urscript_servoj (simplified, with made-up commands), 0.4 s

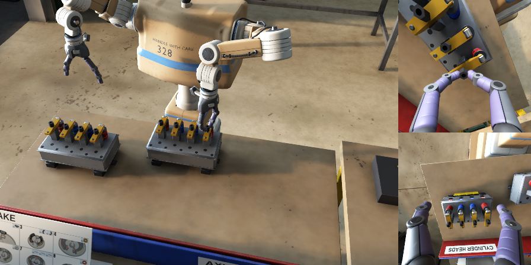R joints 143 43 -116 119 -83 37 69, 324 -306 299, 0 0 -100, 0 100 0, 126, tips 0 -74 146, 0 74 147. L joints 121 27 -109 126 -71 18 165, 313 192 187, 0 0 -100, -92 39 0, 10, tips 0 12 146, 0 -15 146. Torso joints 506. Base. Camera 1322 510 1142, -69 -24 -68, -34 94 1
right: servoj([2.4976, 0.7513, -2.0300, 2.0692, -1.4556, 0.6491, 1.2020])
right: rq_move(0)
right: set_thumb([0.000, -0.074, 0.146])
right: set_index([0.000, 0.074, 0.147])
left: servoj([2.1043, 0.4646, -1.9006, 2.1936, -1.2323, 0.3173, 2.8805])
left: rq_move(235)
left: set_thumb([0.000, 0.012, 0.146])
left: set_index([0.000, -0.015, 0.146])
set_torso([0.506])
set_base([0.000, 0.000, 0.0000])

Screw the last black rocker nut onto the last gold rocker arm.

right: servoj([2.4989, 0.7509, -2.0298, 2.0683, -1.4566, 0.6505, 1.2011])
left: servoj([2.1039, 0.4610, -1.9160, 2.1932, -1.2196, 0.3075, 2.8812])
left: rq_move(255)
left: set_thumb([0.000, -0.003, 0.139])
left: set_index([0.000, 0.008, 0.135])
set_base([0.000, 0.000, 0.0002])
